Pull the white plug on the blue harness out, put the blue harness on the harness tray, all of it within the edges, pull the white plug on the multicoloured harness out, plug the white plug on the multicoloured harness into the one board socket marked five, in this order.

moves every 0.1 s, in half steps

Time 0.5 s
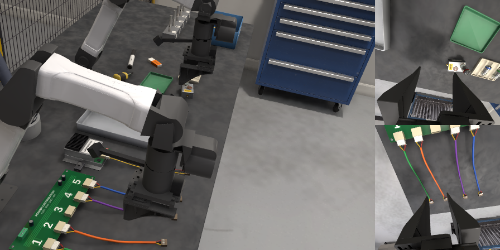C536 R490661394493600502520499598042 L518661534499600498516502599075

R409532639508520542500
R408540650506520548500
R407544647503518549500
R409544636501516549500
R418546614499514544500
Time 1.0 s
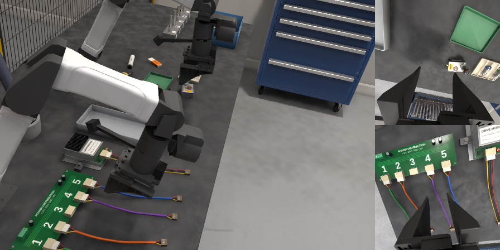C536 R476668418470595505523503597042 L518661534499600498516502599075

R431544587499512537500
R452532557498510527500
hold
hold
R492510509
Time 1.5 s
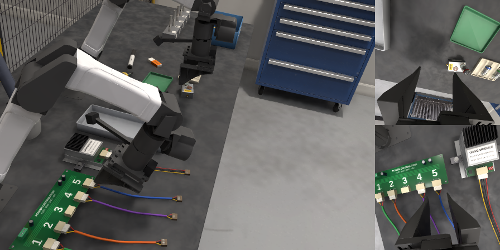C536 R470672426460591505525506597042 L518661534499600498516502599075

hold
hold
R492510505500504507500
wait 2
R499520509509498493494
R504530512516494484500
R496544511518492483500
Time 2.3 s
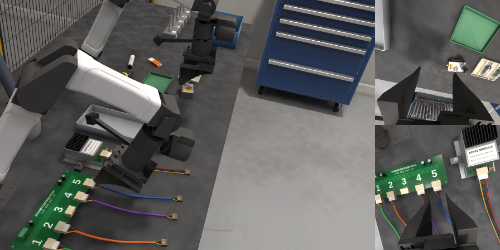C536 R469673427459591506526506596036 L518661534499600498516502599075

R491546511518490483500
R489544510514494488500
R489542510508498495500
R494534510505502499497
R499522509504502498497
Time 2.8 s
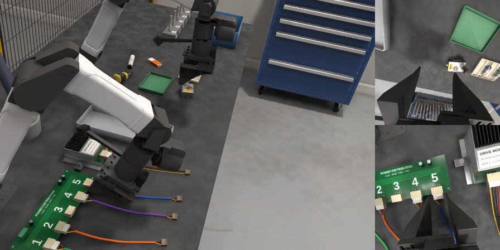C536 R465681427461592509524501597033 L518661534499600498516502599075

hold
hold
hold
hold
hold
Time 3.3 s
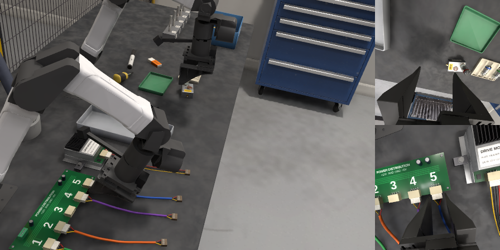C536 R466682427462592509524500597033 L518661534499600498516502599075

R496508507503500502467
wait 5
R604518497500502453500
R704522490497502407500
R771514483490488380500
R816502482486478361500
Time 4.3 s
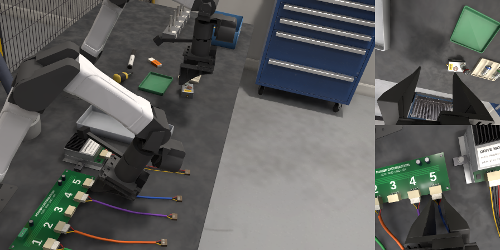C536 R467682427464593509524500597020 L518661534499600498516502599075

R828492478494508354500
R830486475506540354500
R822492477500520360500
R816496480492492362500
R809490483496508362500
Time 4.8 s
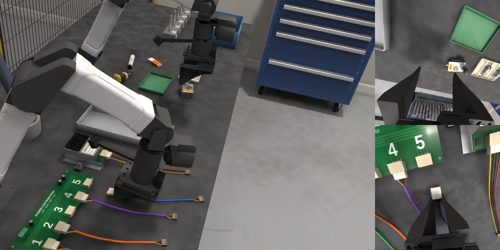C536 R491684424498600508525493597020 L518661534499600498516502599075

R717468493508528405500
R585478495501506459500
R519490492486484489500
R502486497496498495500
R489478498516520500500
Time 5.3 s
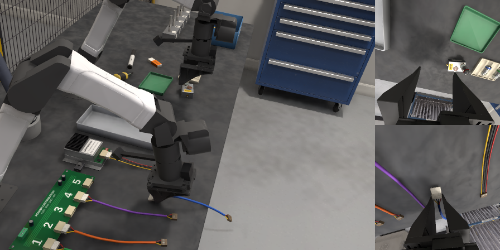C536 R507683424523597507523488597020 L518661534499600498516502599075

R410476498514520539500
R328472499504506575500
R312472502497494582500
R338474505
R392476505497492547500
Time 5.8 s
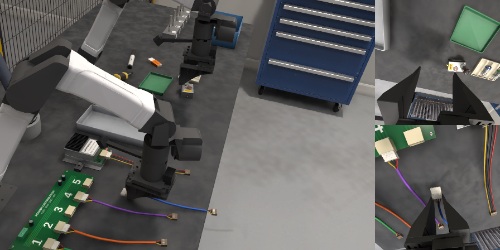C536 R488681423494600508529494596020 L518661534499600498516502599075

hold
hold
R481488505502496508500
hold
hold
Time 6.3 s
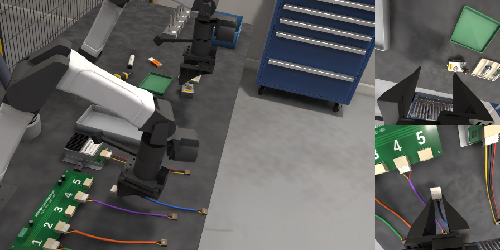C536 R483680423487599507529497596020 L518661534499600498516502599075

hold
hold
R493466503501494498500
R493434500500490493500
R493394500499490483500
R500354500499490471500
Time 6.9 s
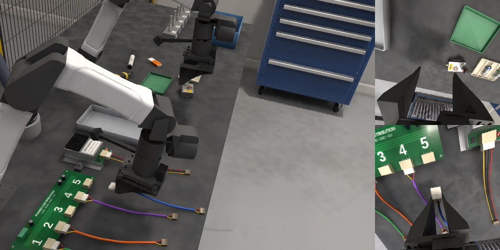C536 R482675423487599506527497596020 L518661534499600498516502599075

R504326500499492460500
R503314502500496458500
R498316511500504458500
R493326526502510462500
R482350557507514469500
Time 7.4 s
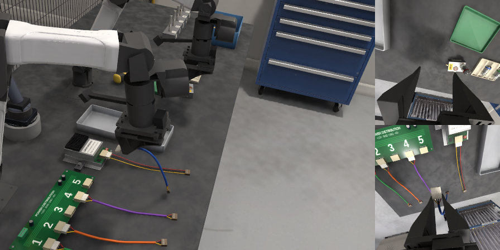C536 R486645426515598508524488596020 L518661534499600498516502599075

R471378590511514478500
R456424620514512492500
R448466641516512508500
R446490656518512513500
R449500666520512514500
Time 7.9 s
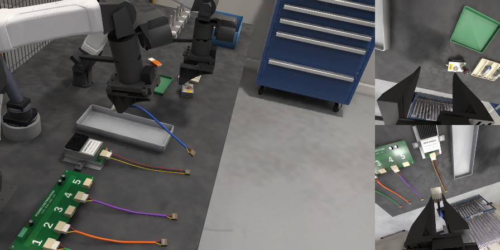C536 R479633447521597516524479595020 L518661534499600498516502599075

R452502674520512514500
R448504679518512513500
R448502679519510511500
R451500671517510510500
R455502648514510511500
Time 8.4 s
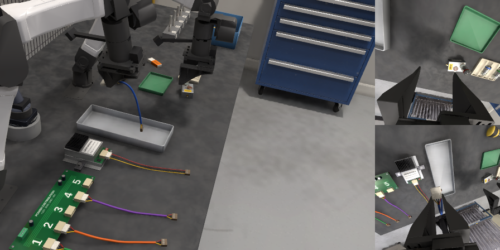C536 R468635476514596523525474593020 L518661534499600498516502599075

R460504621510508511500
R469506591507508511500
R477504565505506508500
R487502541
hold
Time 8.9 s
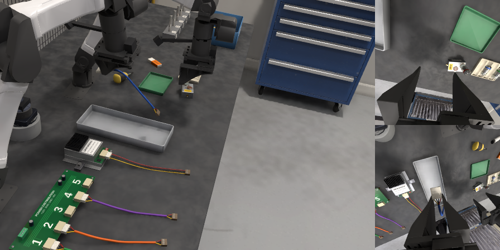C536 R463635490511596526527471592020 L518661534499600498516502599075

hold
R497502510
hold
hold
hold
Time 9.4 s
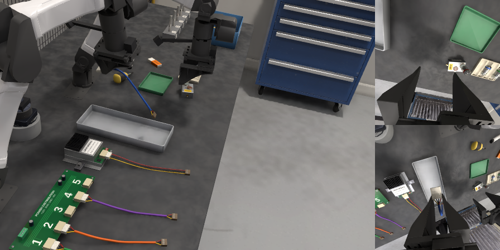C536 R463635490511596527528471592020 L518661534499600498516502599075

hold
hold
hold
hold
hold
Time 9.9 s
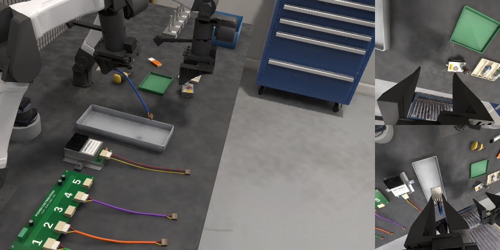C536 R463635490512596527528471591020 L518661534499600498516502599075

hold
hold
hold
hold
hold
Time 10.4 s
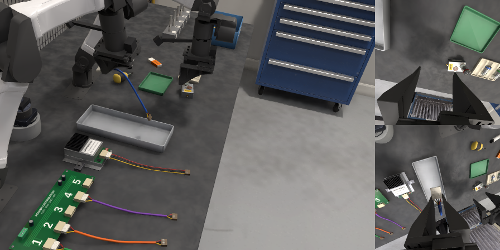C536 R463635490512596527528471591020 L518661534499600498516502599075

hold
R495544497486502508500
R494586487473504514500
R494630487463504520500
R495666492457504525500
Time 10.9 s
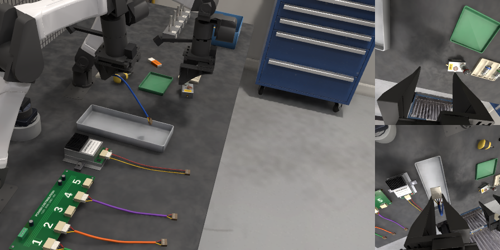C536 R463642489507598519530479593020 L518661534499600498516502599075

R494680510465502528500
R493676526477502526500
R488662532489502522500
R480648533495502520500
R466634529499502518500
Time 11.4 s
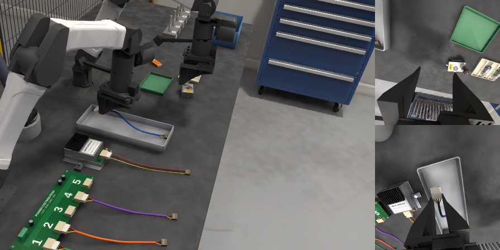C536 R461670490492600503532500595020 L518661534499600498516502599075

R458620524500502516500
R453602516499502513500
R458580512498500511500
R472554511
hold
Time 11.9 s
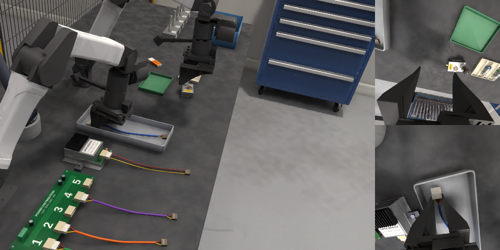C536 R455682491486599501531503595020 L518661534499600498516502599075

hold
hold
hold
R489534507499502502514
hold
R491534507
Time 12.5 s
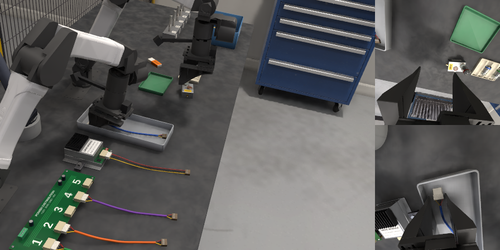C536 R454682491485599502531503595034 L518661534499600498516502599075

hold
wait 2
R488476497497498498500
R487420490497494498500
R498380487504490498500
R513352478513486498504
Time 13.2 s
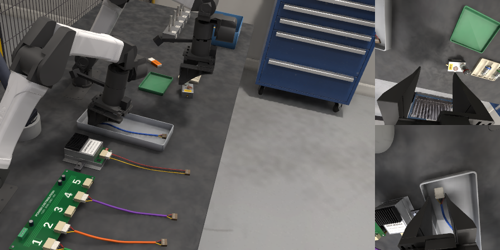C536 R454677491484599500530504595034 L518661534499600498516502599075

R526372441514484504500
R529414389508484514500
R536458351503484523500
R545494336500484528500
R547520340500484531500
